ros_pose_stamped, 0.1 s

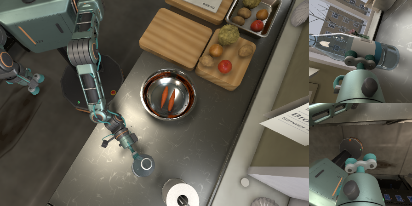R 462 -19 376, -2 11 -99, 84 -53 -8, 40. L 811 251 179, 95 30 -2, 1 -12 -99, 0. Camera 864 306 1093, -28 9 -96, 29 96 1
right_pose: {position: {x: 0.4622, y: -0.0190, z: 0.3764}, orientation: {x: -0.875, y: -0.481, z: -0.017, w: 0.055}}
right_gripper: {position: 0.0400}
left_pose: {position: {x: 0.8110, y: 0.2513, z: 0.1795}, orientation: {x: -0.601, y: 0.388, z: -0.447, w: 0.537}}
left_gripper: {position: 0.0000}

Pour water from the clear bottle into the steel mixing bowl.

right_pose: {position: {x: 0.4617, y: -0.0199, z: 0.3765}, orientation: {x: -0.875, y: -0.481, z: -0.017, w: 0.055}}
left_pose: {position: {x: 0.8429, y: 0.2497, z: 0.1595}, orientation: {x: -0.550, y: 0.432, z: -0.450, w: 0.556}}
